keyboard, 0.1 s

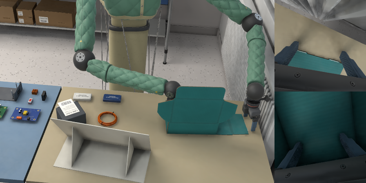R 262 1280 1347, 21 98 -1, 2 -1 -100, 90. L 646 1279 1351, 10 99 0, 11 -1 -99, 100. Base. Camera 2147, 3 63 78, 100 -4 0

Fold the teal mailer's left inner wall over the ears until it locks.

R> x1 L> a1 f3
